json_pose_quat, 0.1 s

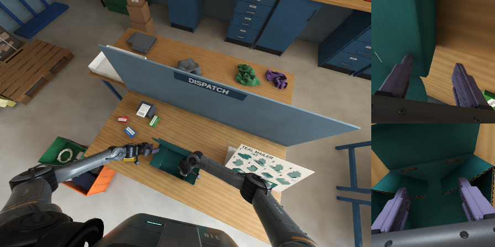R 239 12 886, 0 0 -100, -97 24 0, 74. L 335 266 894, 33 -47 -82, 39 86 -33, 60. Base. Head 10 69. Camera 215 10 1814, 36 6 -93, 18 -98 0
{"right": {"position": [0.239, 0.012, 0.886], "rotation": [0.002, 0.616, -0.788, 0.001], "gripper": 0.074}, "left": {"position": [0.335, 0.266, 0.894], "rotation": [0.211, 0.158, 0.941, -0.212], "gripper": 0.060}, "base": [0.000, 0.000, 0.000], "head": [0.176, 1.201]}

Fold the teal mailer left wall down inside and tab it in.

{"right": {"position": [0.237, 0.011, 0.879], "rotation": [0.003, 0.615, -0.788, 0.000]}, "left": {"position": [0.326, 0.238, 0.892], "rotation": [0.211, 0.159, 0.941, -0.213]}}
